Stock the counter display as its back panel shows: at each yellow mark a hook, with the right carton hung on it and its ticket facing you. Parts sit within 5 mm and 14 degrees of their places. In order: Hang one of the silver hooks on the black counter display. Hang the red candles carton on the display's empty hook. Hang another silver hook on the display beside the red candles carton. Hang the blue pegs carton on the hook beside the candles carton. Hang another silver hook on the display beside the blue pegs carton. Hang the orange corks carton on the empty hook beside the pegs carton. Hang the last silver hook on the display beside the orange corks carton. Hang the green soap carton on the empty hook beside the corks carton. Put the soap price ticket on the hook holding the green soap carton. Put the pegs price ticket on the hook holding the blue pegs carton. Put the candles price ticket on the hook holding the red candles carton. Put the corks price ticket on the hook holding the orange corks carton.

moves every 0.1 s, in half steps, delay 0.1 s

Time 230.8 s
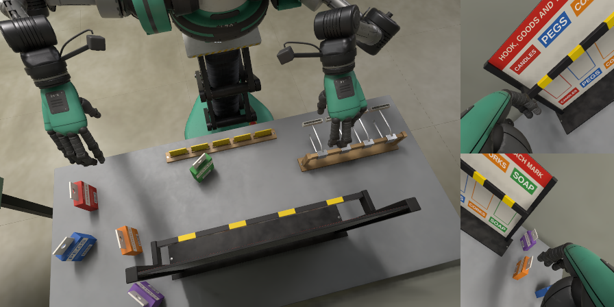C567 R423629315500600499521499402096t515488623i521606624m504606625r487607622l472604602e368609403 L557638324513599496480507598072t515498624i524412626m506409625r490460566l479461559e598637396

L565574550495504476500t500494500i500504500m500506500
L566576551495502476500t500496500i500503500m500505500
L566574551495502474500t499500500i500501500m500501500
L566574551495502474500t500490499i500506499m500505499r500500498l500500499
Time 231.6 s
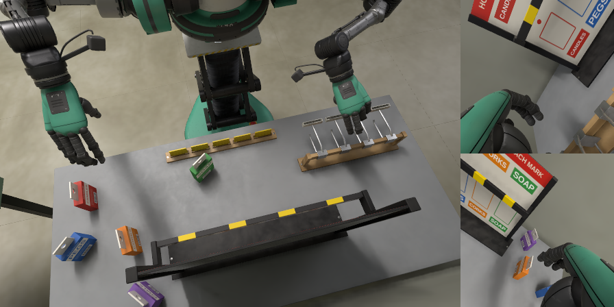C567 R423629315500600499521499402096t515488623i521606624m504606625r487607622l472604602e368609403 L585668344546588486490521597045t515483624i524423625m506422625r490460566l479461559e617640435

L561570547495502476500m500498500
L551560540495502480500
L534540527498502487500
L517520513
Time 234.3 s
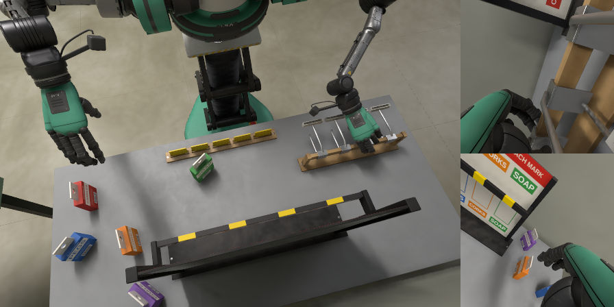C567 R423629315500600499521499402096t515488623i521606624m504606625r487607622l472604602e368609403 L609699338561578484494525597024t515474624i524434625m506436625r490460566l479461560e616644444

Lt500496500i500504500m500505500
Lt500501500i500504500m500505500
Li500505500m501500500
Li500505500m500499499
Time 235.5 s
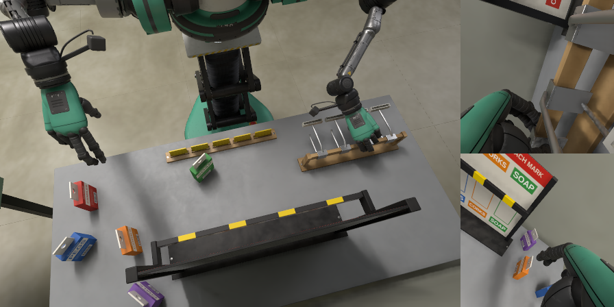C567 R423629315500600499521499402096t515488623i524605624m506606625r490540570l479538567e368609403 L609699338561578484494525597017t515472624i524441625m507441626r490460562l479460556e616644444

R498500499500502500500t500502501i500494501m500497500r500501497l500500495 Lt500494499i499503499m499505498
R486510490497510495500t500508501i500489501m500492500r500501496 L500498500t501487497i499506498m499508497l500500499
R475520478493518490500t500511501i500486501m500488500 L500496500t502483495i498508497m499510495r500499498l500500498
R467530470490524485500t500512501i500488500m500488500 L500496500r500500497
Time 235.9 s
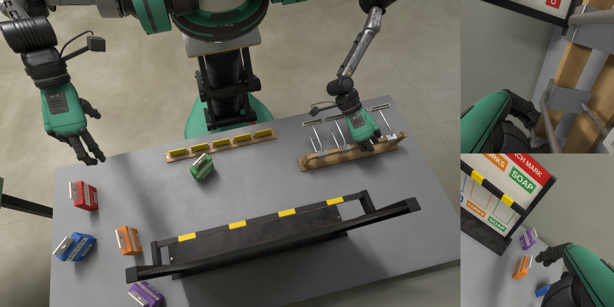C567 R422630314501600498518498402095t515491624i524599625m506603625r490540567l479539560e368611403 L609699338561578484494525597016t515472624i524441625m506441626r490459561l479460555e616644443

R464534465489528482500t500512500i500489500m500488500 L500492500t501483495i499509497m500510495r500499497l500499498
R461538462489532482500t500512500i500496500m500489500 L500474500r500499497l500499498
R456538464490534483500t500505500i500496500m500495500 L500452500i499508498l500499498
R455536468489532482500i500500499m501500500 L493434496
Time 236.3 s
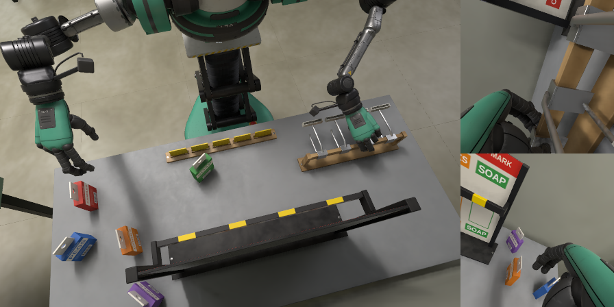C567 R415636307512599490499490401065t515506624i524585626m506588625r490540566l479539560e370637396 L609697338561578484494525597015t516471624i524442625m507442625r490458558l478459553e617643444

R457536469489532482500t500510500i500494500m500496500r500500499l500501499 L481428486
R458540471489532482500t500501500i500499500m500497500r499500500l500501500 L460428467500500500500
R459542478489532482500t500509499i500495500m500494499r500500499 L435430450502500501500
R460544488489532482500t500497500i500502500m501500500r500500501l500500501 L423434444504498501500e477540408
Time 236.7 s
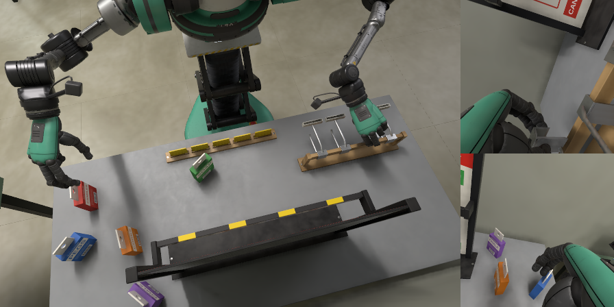C567 R407643300522595478475484405054t515513625i524582625m506583625r490540566l478539559e373650398 L605684336561578484494525597014t516472624i524443625m507443624r490458557l478458551e617642442

R461544499489532482500m500501500 L421430443e469532399
R462546510489532482500 L421430443502498501500e460524395
R461548518489532482500 L421430443502498501500e452516394
R462550524490532483500 L420434445
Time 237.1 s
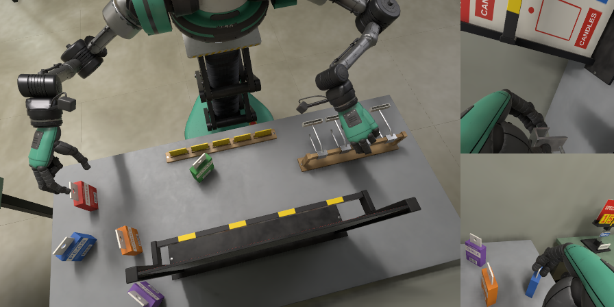C567 R398654299528589464449482416058t515511625i524583625m506583625r490540566l478539560e380668406 L588668323560579486492523597014t516472624i524442625m507444624r490458557l478458551e608650417

R461552526490532483500 L421432443502498501500
R461550526489532480500 L421432443502498501500
R461552528489532480500 L421432443
R462550529489532482500 L421434442502500499500
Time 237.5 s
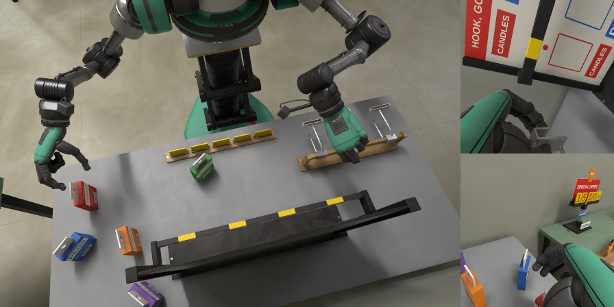C567 R391663304530583452432484429058t515510625i524583625m506583625r490540566l478539560e386677414 L573657313560579488491521597014t516472624i524442625m507444624r490458557l478458551e599649401

R462552529490532483500 L425436436502498501500e423456421
R463552527491532481500 L434442427502498501500
R463552527489532480500 L447454416502498501500
R465550527489532482500 L470474416
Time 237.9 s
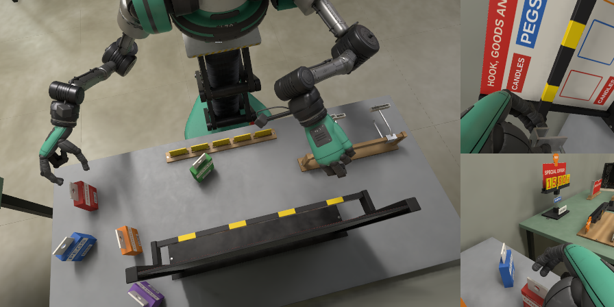C567 R382673309528575440416489447058t515510625i524583625m506583625r490540566l478539560e396686423 L558644300560580491490519598014t516472624i524442625m507444624r490458557l478458551e583641385

R466550525489532482500 L492492427502500501500
R470544523490528485500 L505502456
R476534518493522488500 Lt500481494i499506498m499507497r499499499l500500499
R486518513496512493500
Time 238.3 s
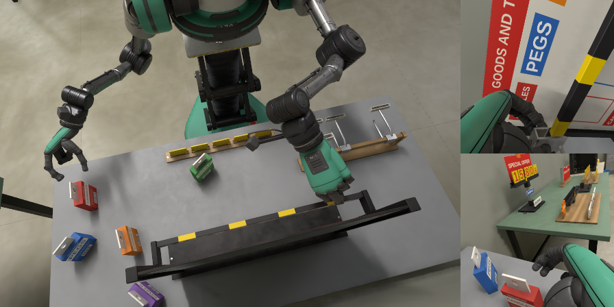C567 R375683314523566428406497467058t515510625i524583625m506583625r490540566l478539560e408692430 L554641286560580493489516598014t516472624i524442625m507444624r490458557l478458551e571635378

L502500501
hold
hold
hold
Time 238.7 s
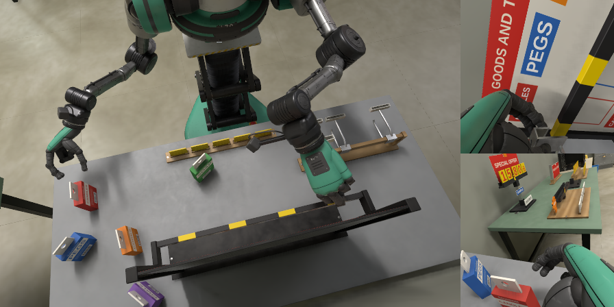C567 R373685315521564426404500472058t515510625i524583625m506583625r490540566l478539560e411693431 L554641286560580492489517598014t516472624i524442625m506443624r490457556l478458551e571635378

hold
hold
R498498499
hold
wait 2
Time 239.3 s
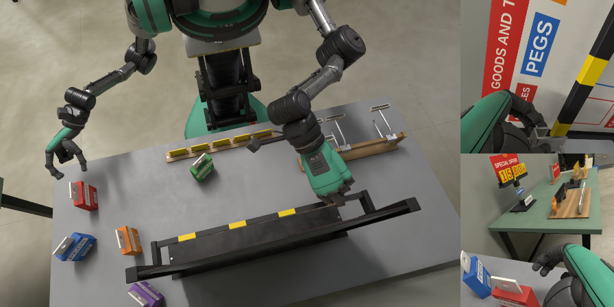C567 R373685315521564426404500472058t515510625i524583625m506583625r490540566l478539560e411693431 L555641286560580492489517598014t516472624i524442625m506443624r490457556l478458551e571635378

R499526489t500505500i500495500m500495500e500502500 L504504487499502504500
R498554477e508504494 L506512473500504508500
R502570465502502499500i500495500m500495500e513506485 L506522471500504508500
R505562460t500504500i500495500m500495500 L504524480
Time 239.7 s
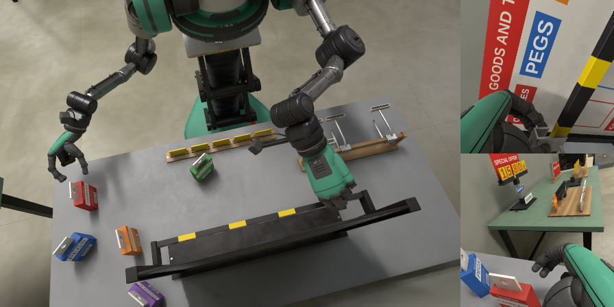C567 R373692312521564426404500472050t515514625i524579625m506579625r490540566l478539560e412694429 L555643282557582491490517598014t516472624i524442625m506443624r490457556l478458551e570635377

R507552460t500504500i500495500m500495500 L503528490t499482494i499505498
R508538465t500504500i500495500m500495500 L501526498
R507520477t500504500i500495500m500495500 L500528500
R505508491t500505500i500495500m500495500 L502526499
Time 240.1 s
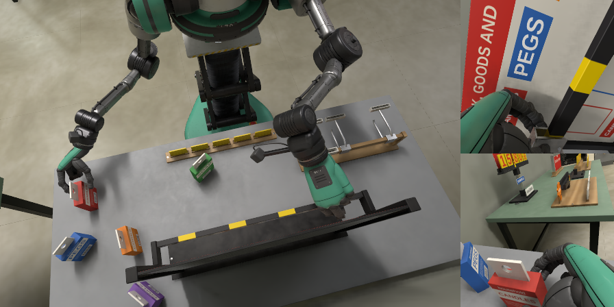C567 R374702304521565427404501473040t515518625i524573625m506573625r490540566l478539560e414695424 L555648281556582491490517598014t515471624i523442625m506443625r490457556l478458551e570638378

Rt500505500i500495500m500495500 L500516500
Rt500505500i500495500m500495500 L500506500
Rt500505500i500495500m500495500
Rt499505500i500495500m500495500
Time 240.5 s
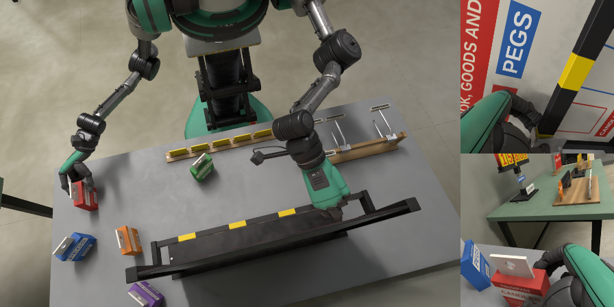C567 R375702304521565427404501473028t516524625i524567625m506567625r490540566l478539560e415695424 L556651281556582491490518598014t515471624i523442625m506443625r490457556l478458551e570639378

Rt499500500i500495500m500495500
Rt500503499i500499500m500499500
Rt501510498i499497499m500497499r500500498l501500499
Rt501518495i499495498m500495497r500500497l501500497
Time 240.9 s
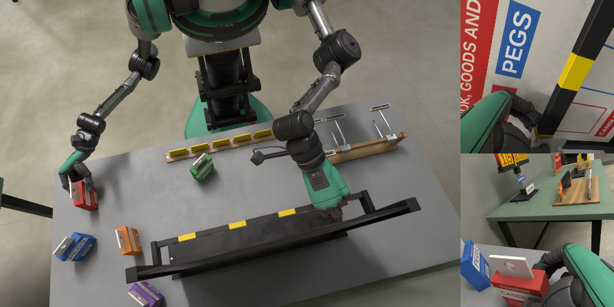C567 R375702304521565427404501473025t515524625i524564626m506565626r490540566l478539560e415695424 L556651281556582491490517598014t515471624i523442625m506443625r490457556l478458551e570639378

Rt502520494i499492497m500492496
Rt501518495r500500497l501500497
Ri499490497m500491496r500500497l501500497
hold
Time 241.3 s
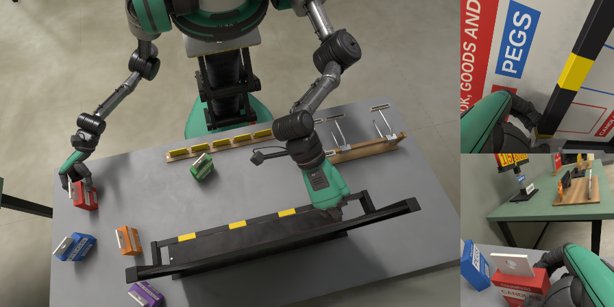C567 R375702304521565427404501473022t515527624i524565625m506565625r490540563l479539557e415695424 L556651280556582491490517598014t515471624i523442625m506443625r490457556l478458551e570639378

R502494499m499491497r500500497l500500498 Lt501487497i500504499m499507498
R509468498500498500500t502518495l500500498 Lt500495499i500501500m500502499
R523442498500494500500 L500502500t500501500i500499500m500499500
R554440495500486500500r500501497l500501498 Lt500501500
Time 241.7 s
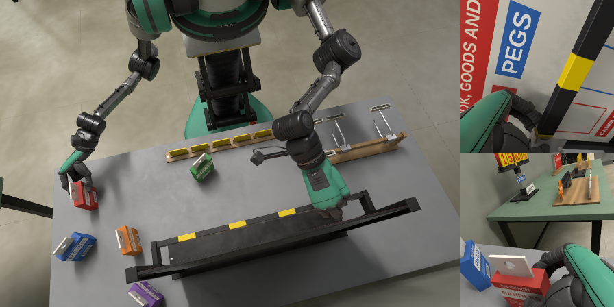C567 R376699304522565427404501472022t515527624i524564625m506565625r490540560l479540554e414695423 L556651280556582491490517598016t515473624i524442625m506442625r490457556l478458551e570639378

R586456492500478500500e493498502 Lt500501500i500498500m500498500
R605468491498472499500e494500505 L498496501t500502500i500497500m500498500
R610474493498470499500r500501499l500501499e497500503 L493490502t500505500i500492500m500493500r500501501l500501501
R613480491500470500500e501500498 L479470506t501510500i500487500m500486500r500501502
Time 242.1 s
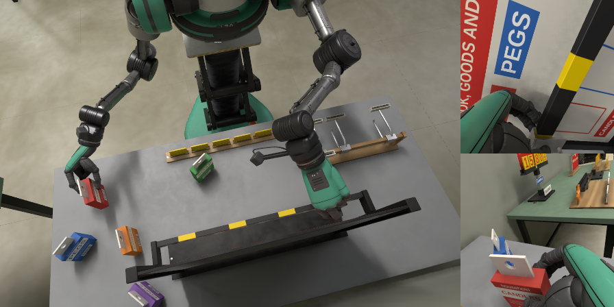C567 R390691302531565430408500460022t515527624i524564625m506565625r490541557l479541552e413694423 L555652280556582491490517598019t514474624i524439625m506440625r490457556l478458551e570639378

R613478491500470500500 L468452516t501513500i500484500m500482500r500502506l500501504
R611478491498470499500r499501499l500501499 L460438536t501509500i500488500r500501504l501501504
R610480493500470500500 L465434556t500503500r501503504l501501506
R612480493500470500500 L496436572r500501505e536486511
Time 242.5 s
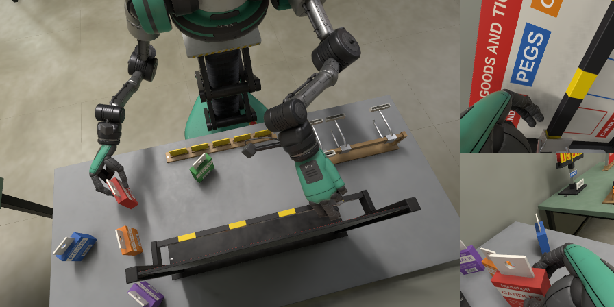C567 R414687301544565438418500442022t515527624i524564625m506565625r490542557l478542551e414695422 L550643284556582491491518598048t515486624i524423625m506423625r490459560l478460554e568636377

R614480496500470500500 L532440576500500500500l501501504e560490522
R613482498498470499500 L566450573500500500500r500499503l500500502e574496532
R615482500498470499500 L582458568498500499500
R612486501500470500500 L589472566
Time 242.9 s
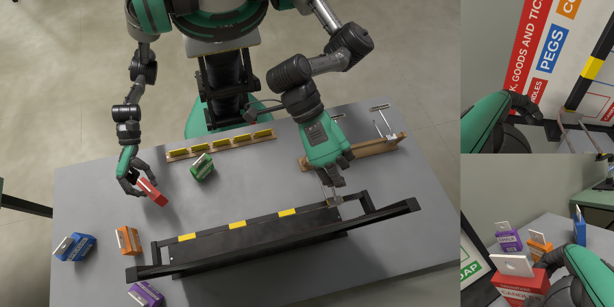C567 R437683300556565448432500427022t515527624i524564625m506565625r490542556l478542551e415695417 L554632298556582489492519598050t515486624i524421625m506421625r490460565l479461559e578635381

R613488504501470498500e510498467 L591488568499500498500l501500500
R613488506501470498500 L588512569
R613486506500470500500 L584532570499500498500
R613486506500470500500 L574552567
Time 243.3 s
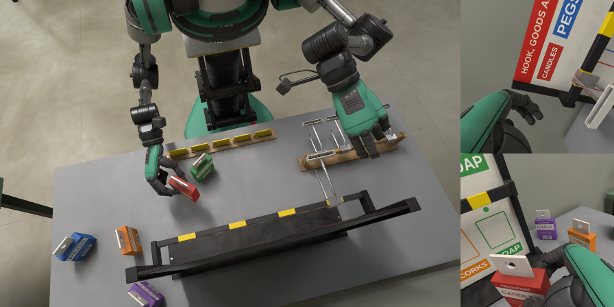C567 R464681301567565462451500413022t515527624i524564625m506565625r490542556l478542551e419695408 L573630313557581487492521598050t515486624i524421625m506421625r490460566l479461559e598640396

R613488506498470499500 L566564565499500498500
R613488506498472499500 L561572564
R613488506500472500500 L559574561e555510610
R613486506500472500500 L559576561498500499500
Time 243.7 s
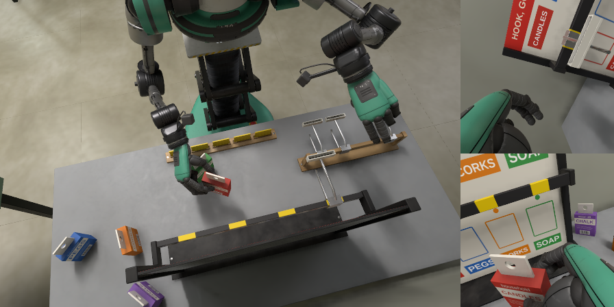C567 R487679302573565476469500405022t515527624i524564625m506565625r490542556l478542551e426694399 L587643326558580486493522597050t515486624i524421625m506421625r490460566l479461559e610645417

R613486506500470500500e534486449 L559576561
R613488506501470498500e518478439 L559576563499500498500
R613488504501470498500e517472436 L559574561
R612488503500472500500e517464434 L557574561
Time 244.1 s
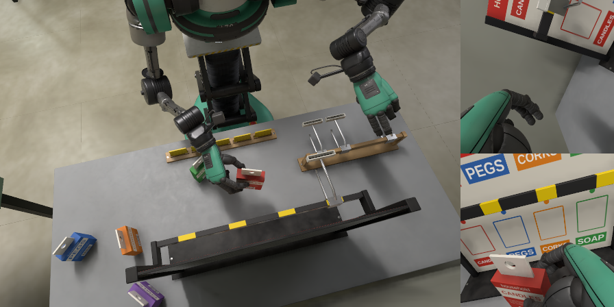C567 R508677303576565490487500401022t515527624i524564625m506565625r490542556l478542551e430691391 L597657337559579485493524597050t515486624i524421625m506421625r490460566l479461559e616642436

R613488504498472499500e520458431 L559576561498500499500
R613490504498472499500e525452430 L559576561
R611490505501472498500e528446431 L557574561498502499500
R597488503501476498500e525442436 L551562553
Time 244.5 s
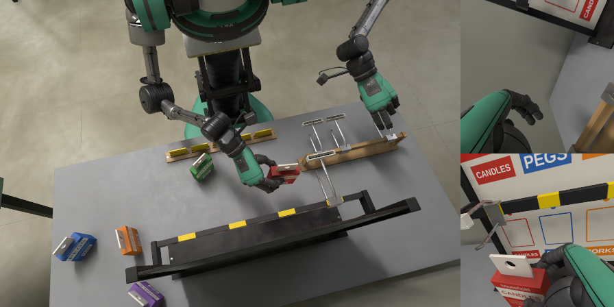C567 R531675305576565506508500400022t515527624i524564625m506565625r490542556l478542551e435683377 L609672349560578484494525597050t515486624i524421625m506421625r490460566l479461559e618625455

R577490502500482500500t503518495r500501500e520446447 L540550543
R542494500500490500500e511466470 L522530525
R515496500501496498500e503486488
hold
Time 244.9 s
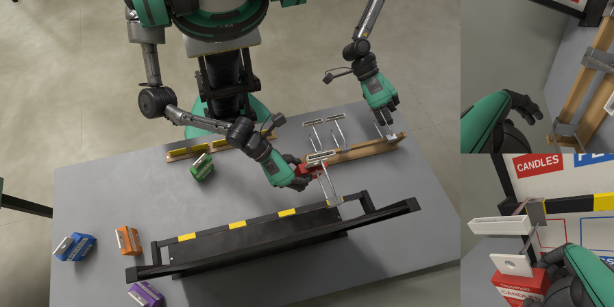C567 R548673306574565516522500402022t516527624i524564625m506565625r490543556l478542551e440673366 L617683357560578482495526596050t515486624i524421625m506421625r490460566l479461559e616615462

hold
L500498500
hold
R499500498 L501500496t500497500i500503500m500503500
R496502484501502498500 L509512476499500498500t500495500i500505500m500505500
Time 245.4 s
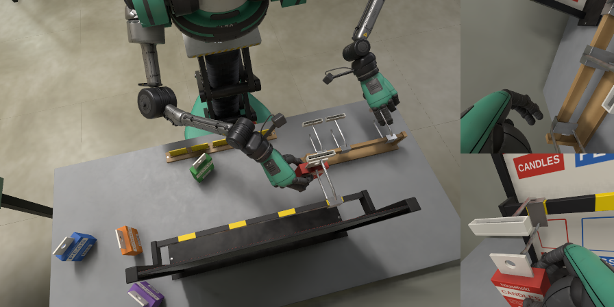C567 R548673306575564517522500402022t516527624i524564625m506564625r490543556l478542551e439673366 L617683357560578483495526597050t515486624i524421625m506421625r490460566l479461559e616615462

R494504469501502496500 L517524451t500495500i500505500m500505500
R499504460501502496500e502484486 L523534434t500496500i500505500m500505500
R504504459e500472479 L526538433t500496500i500505500m500505500
R505502460e506470479 L529542452t500496500i500505500m500505500
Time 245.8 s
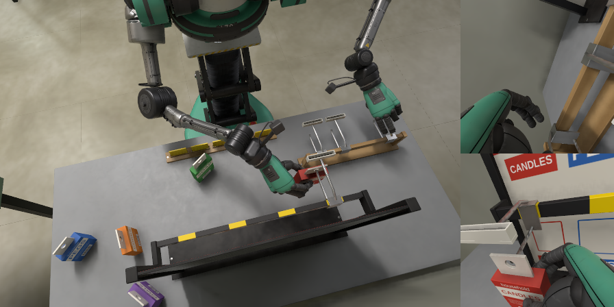C567 R547674301576563516521500402022t516527624i524564625m506564625r490543556l478542551e440671365 L620687349561578483495526596040t515481624i524427625m506426625r490460566l479461559e618625456

R507498460e515476484 L531542474t500496500i500505500m500505500
R508502465e520482489 L529540492t500496500i500505500m500505500
R506504471 L527536502t500496500i500505500m500505500
R503504482498502499500 L515522504t500496500i500505500m500505500
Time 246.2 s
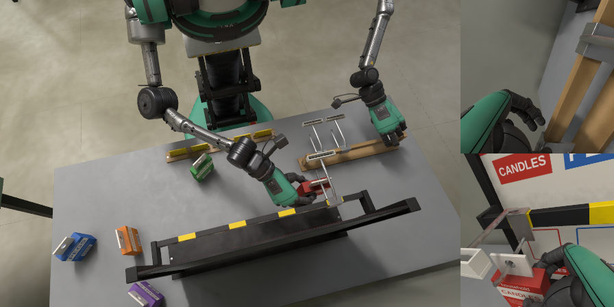C567 R549675292576563516521500402022t516527624i524564625m506564625r490543556l478542551e444665361 L627696342561578483494526596028t515476624i524434625m506433625r490460566l479461559e618635452

Lt499500500i500505500m500505500
Lt500501500i500505500m500505500
L500498500i500505500m500505500
Lt500501500i500505500m500505500
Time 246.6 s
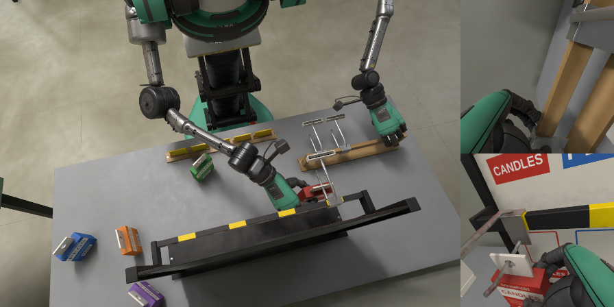C567 R549676291576563515520499402022t516527624i524564625m506564625r490543556l478542551e444665361 L628699343561578482495526596021t515475624i524440625m506439625r490460566l479461559e618635452

Li500505500m500505500
Lt500498500i500501500m500501500
Rt501509498i499495499m500495498 L499498502t501491498i499503498m500503498r500500499l500500499
R499500504t499500500i500499500m500499500 L499498502t501484496i498506497m500505496r500500497l500500497
